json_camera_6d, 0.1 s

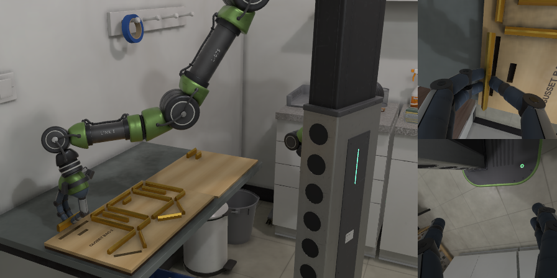R 435 218 1757, 20 97 11, -65 4 76, 126, tips 0 -75 146, 12 74 147, -12 74 147. L -392 225 1294, -19 89 41, 87 35 -34, 4, tips 0 10 143, 12 -11 145, -12 -11 146. Base. Camera 1484, -1 -95 -32
{"right": {"position": [0.435, 0.218, 1.757], "rotation": [-0.733, 0.224, -0.643, -0.651, 0.043, 0.758], "gripper": 0.126, "thumb": [0.000, -0.075, 0.146], "index": [0.012, 0.074, 0.147], "middle": [-0.012, 0.074, 0.147]}, "left": {"position": [-0.392, 0.225, 1.294], "rotation": [0.451, -0.295, 0.843, 0.872, 0.349, -0.344], "gripper": 0.004, "thumb": [0.000, 0.010, 0.143], "index": [0.012, -0.011, 0.145], "middle": [-0.012, -0.011, 0.146]}, "base": [0.000, 0.000, 0.000]}

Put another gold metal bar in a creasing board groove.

{"right": {"position": [0.435, 0.218, 1.757], "rotation": [-0.733, 0.224, -0.643, -0.651, 0.043, 0.757], "gripper": 0.126, "thumb": [0.000, -0.075, 0.146], "index": [0.012, 0.074, 0.147], "middle": [-0.012, 0.074, 0.147]}, "left": {"position": [-0.395, 0.227, 1.290], "rotation": [0.453, -0.291, 0.843, 0.874, 0.329, -0.356], "gripper": 0.000, "thumb": [0.000, -0.014, 0.130], "index": [0.012, 0.011, 0.134], "middle": [-0.012, 0.010, 0.135]}, "base": [0.000, 0.000, 0.000]}
